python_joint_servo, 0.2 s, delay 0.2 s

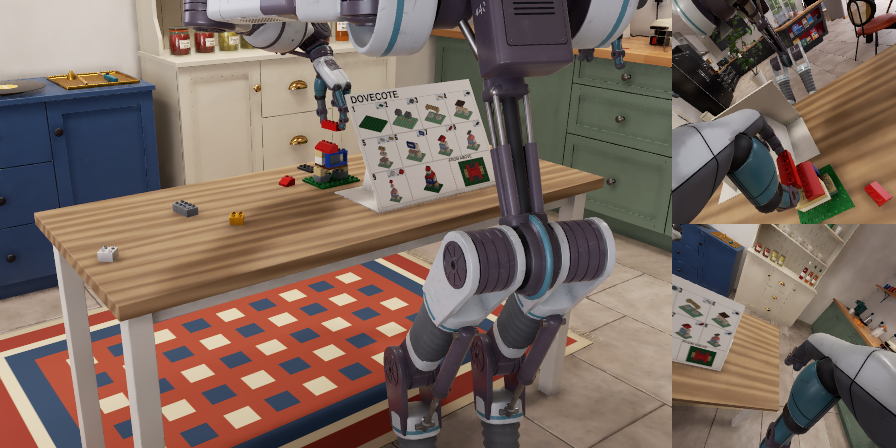R joints 39 145 -49 141 48 -4 74, 406 -490 351, 0 0 -100, 100 0 0, 119, tips 21 -14 152, 30 130 154, 6 130 155. L joints 109 34 -98 81 123 -91 -111, 677 118 170, -2 -1 -100, 91 41 -3, 37, tips 22 -18 153, 22 -95 155, 9 -56 78. Torso joints 456. Base. Camera -1160 608 594, 90 -24 -35, -26 -97 0
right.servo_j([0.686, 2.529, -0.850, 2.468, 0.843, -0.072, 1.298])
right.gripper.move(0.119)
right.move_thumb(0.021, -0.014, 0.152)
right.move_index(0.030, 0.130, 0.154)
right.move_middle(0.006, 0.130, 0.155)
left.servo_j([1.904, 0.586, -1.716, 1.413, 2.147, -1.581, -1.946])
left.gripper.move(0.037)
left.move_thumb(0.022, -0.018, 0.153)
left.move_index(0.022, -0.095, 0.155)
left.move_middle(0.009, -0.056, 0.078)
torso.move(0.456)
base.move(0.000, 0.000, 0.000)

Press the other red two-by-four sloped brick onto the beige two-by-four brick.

right.servo_j([0.689, 2.529, -0.854, 2.467, 0.842, -0.067, 1.297])
left.servo_j([1.874, 0.537, -1.718, 1.360, 2.106, -1.590, -1.996])
left.gripper.move(0.021)
left.move_thumb(0.026, -0.051, 0.146)
left.move_index(0.026, -0.063, 0.147)
